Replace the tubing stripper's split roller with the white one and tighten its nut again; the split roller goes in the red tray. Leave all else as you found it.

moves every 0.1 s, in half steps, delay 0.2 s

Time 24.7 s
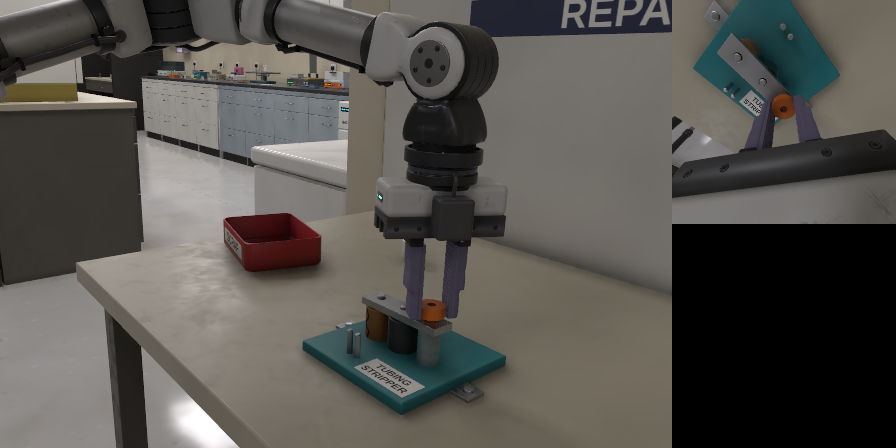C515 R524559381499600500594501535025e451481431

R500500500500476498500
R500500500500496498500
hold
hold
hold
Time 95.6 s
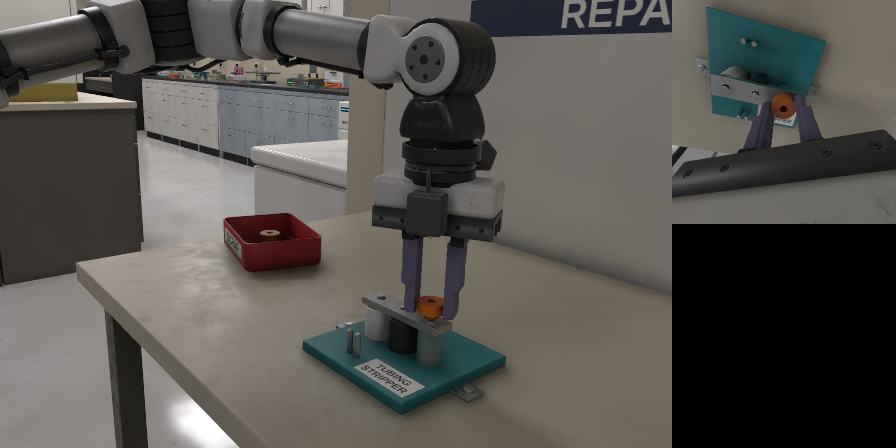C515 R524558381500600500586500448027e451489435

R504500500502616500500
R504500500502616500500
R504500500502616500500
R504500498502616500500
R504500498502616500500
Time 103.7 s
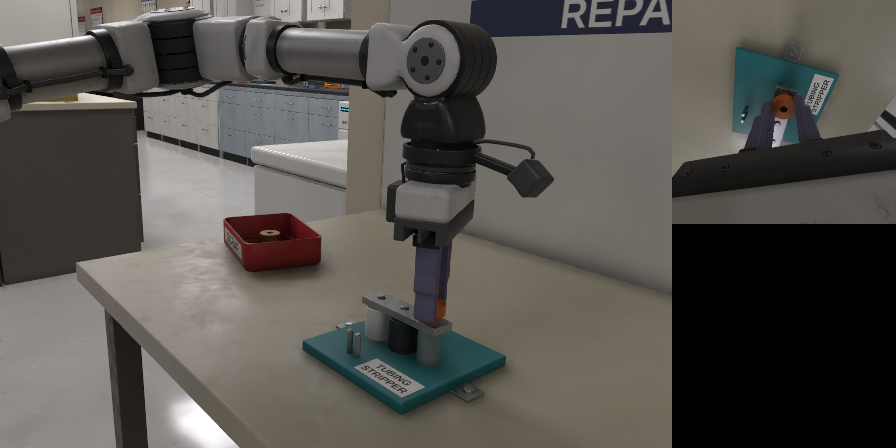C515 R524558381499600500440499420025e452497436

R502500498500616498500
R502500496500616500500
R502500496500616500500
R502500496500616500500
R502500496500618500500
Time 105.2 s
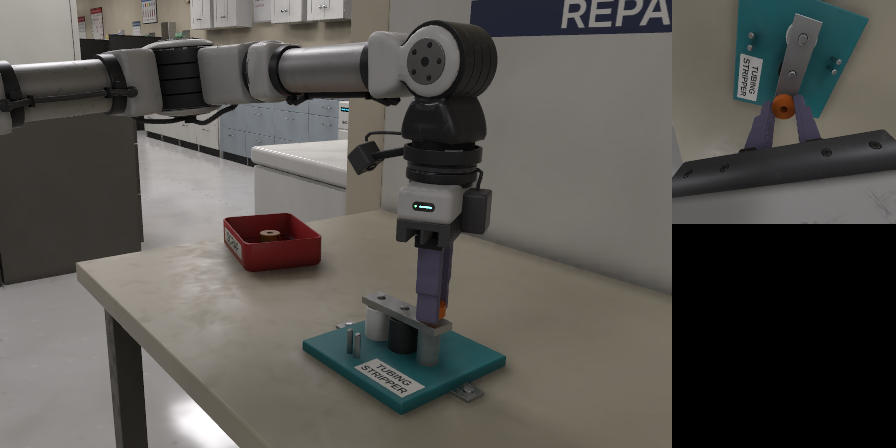C515 R524559381500600499549501587027e453505437

hold
hold
R500500500500452500500
R500500500500406500500
R500500500500386500500
R500500500500384498500
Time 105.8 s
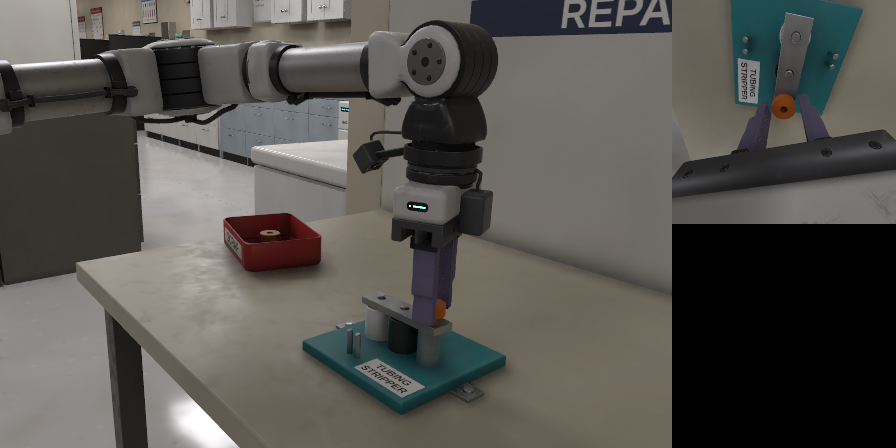C515 R524559381500600500531500595036e453504437

R500500500500384498500
R500500500498384500500e500498500
R500500500498384500500
R500500500498384500500
R500498500500384500500
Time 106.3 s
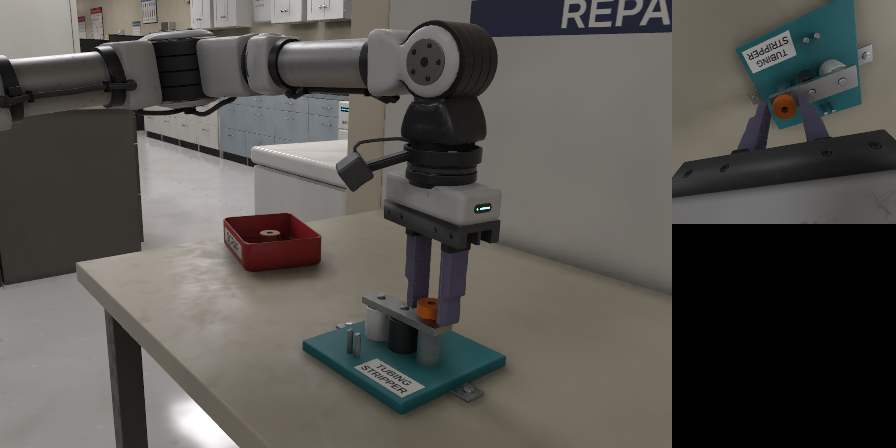C515 R524559381500600500442500582036e453502437

R500500500500384500500
R500500500500384498500
R500500500500384498500
R500500500498384498500
R500500500498384500500
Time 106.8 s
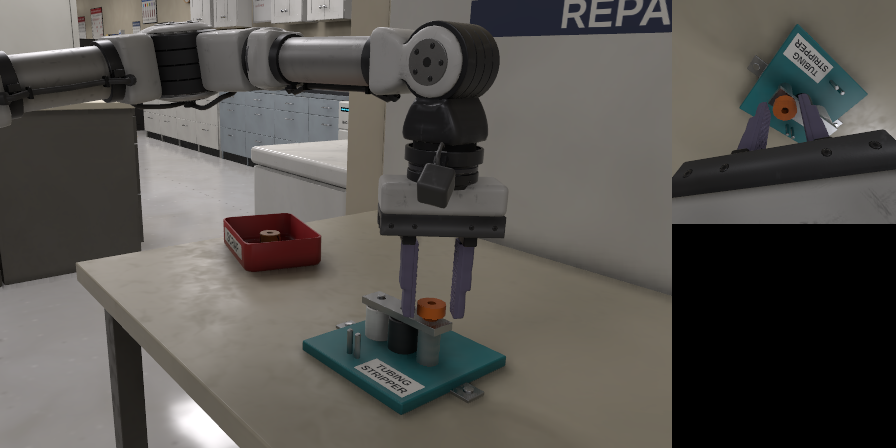C515 R524559381500600500400500491036e453500436

R500500500498384500500e498492500
R500500500500384500500
R500500500500384500500
R500500500500384498500
R500500500500384498500
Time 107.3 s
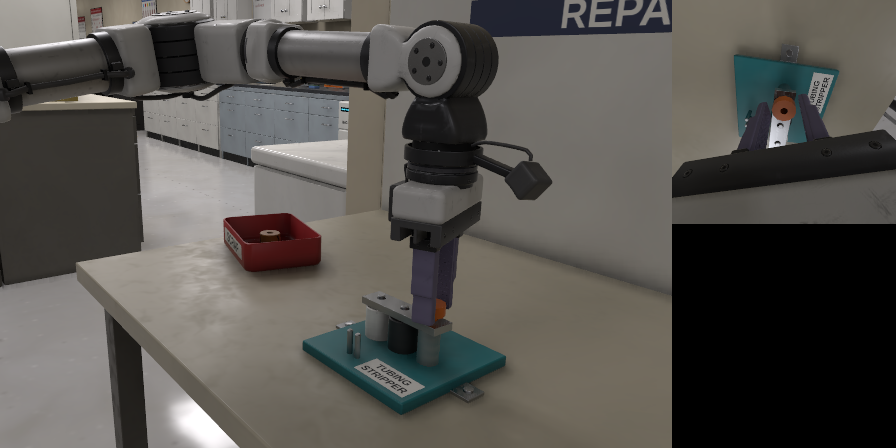C515 R524559381500600500458500409036e452497436

R500500500498384500500
R500500500498384500500
R500500500500384500500
R500498498500384500500
R500500498500384498500e498486496
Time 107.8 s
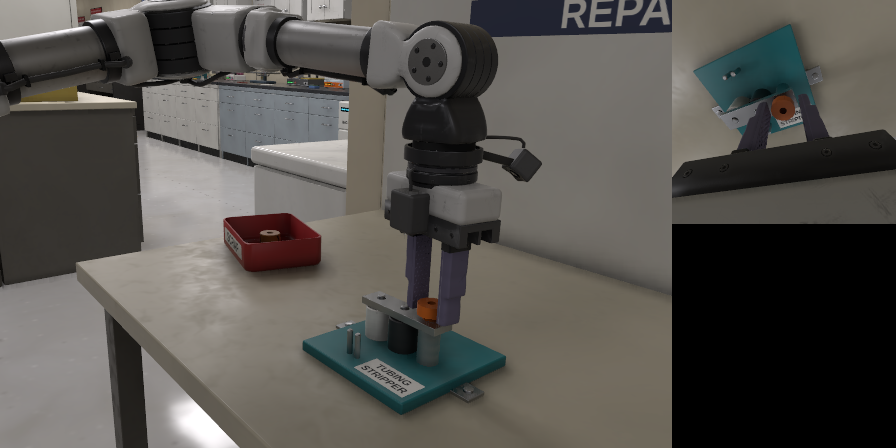C515 R524559381500600500558500418036e452492435

R500500500500384498500
R500500500498384500500
R500500500498384500500
R500500500500392500500
R500500500500430500500
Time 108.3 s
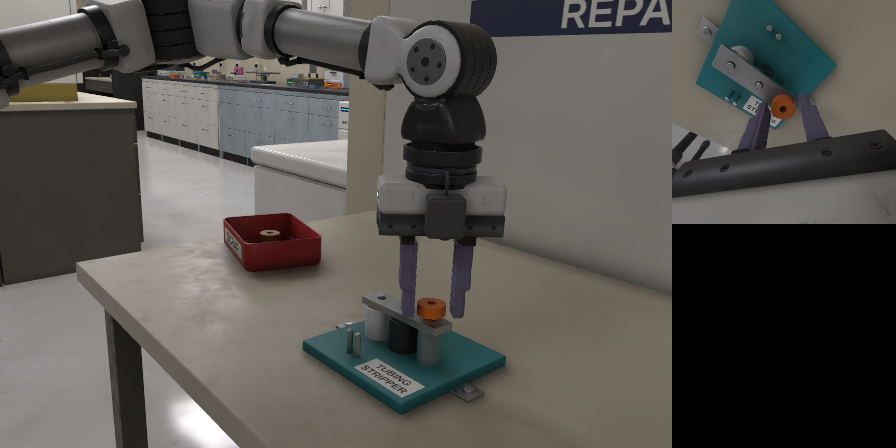C515 R524559381500600500600500509036e451488434

R500500500500472500500
hold
R500500500500500500464
hold
hold
hold
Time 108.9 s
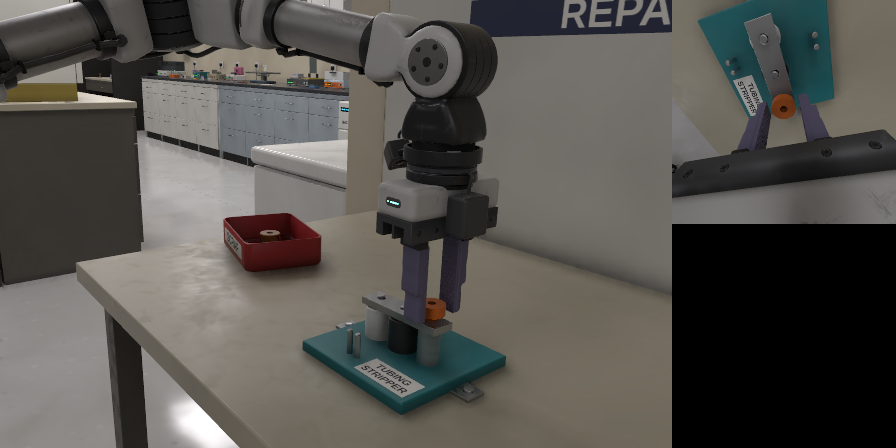C515 R524559381500600500581500558036e451484433

hold
hold
R500500500500508500500
R500500500500548500500
R500500500500590500500
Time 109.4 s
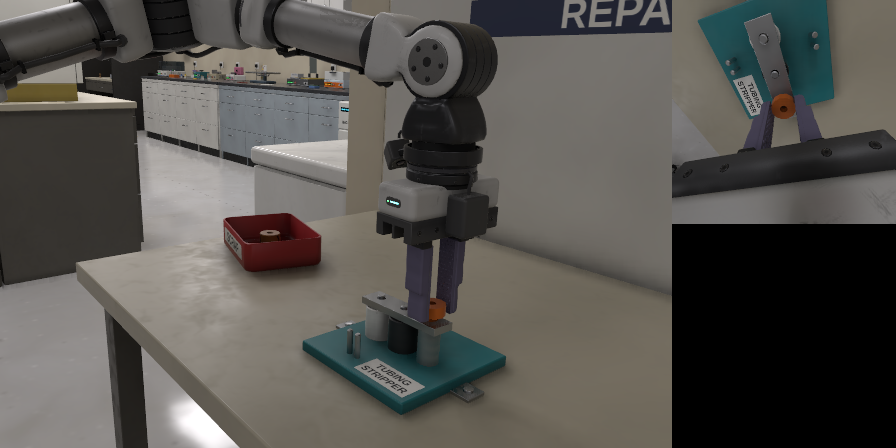C515 R524559381500600500583500556026e451485433

R500500500500612500500
R500500500502614500500
R502500502502616500500
R502500502502616500500
R502500502502616500500
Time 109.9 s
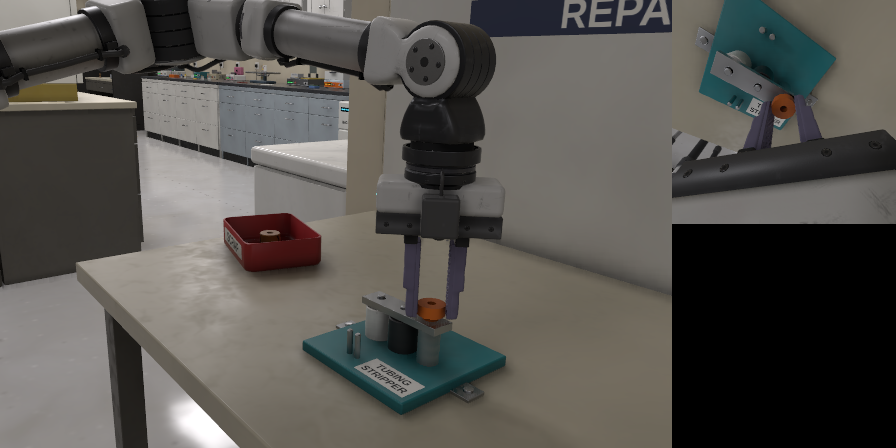C515 R524559381500600500595500467026e451490435

R502500500502616500500
R504500500502616500500
R504500500502616502500
R504500500502616500500
R504500500502616500500
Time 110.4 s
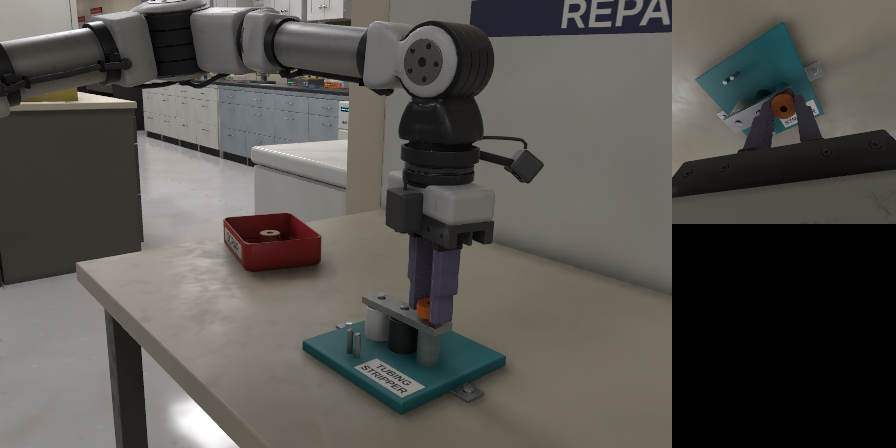C515 R524559381500600499529499404026e452494436

R504500498502616500500
R504500498502616500500
R504500498500616500500
R504500498500618500500
R504500496500618498500
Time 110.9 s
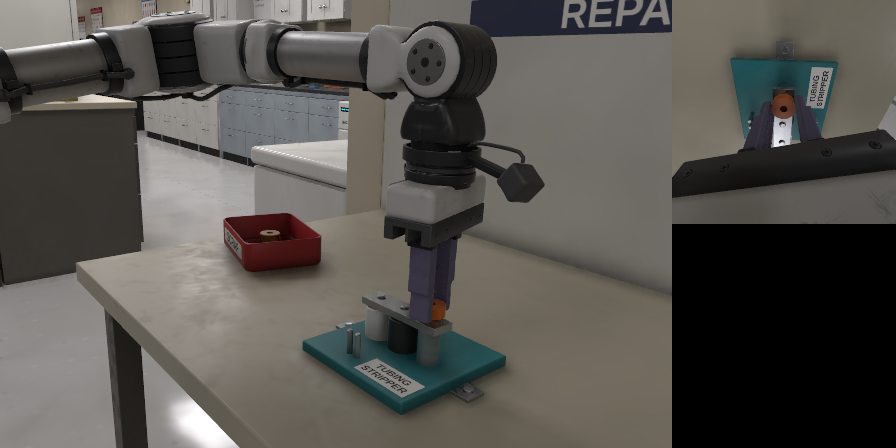C515 R524559381499600500425499434026e452498436

R504500496500616500500
R502500496500616500500
R502500496500616500500
R502500496500616500500
R500500496500616500500
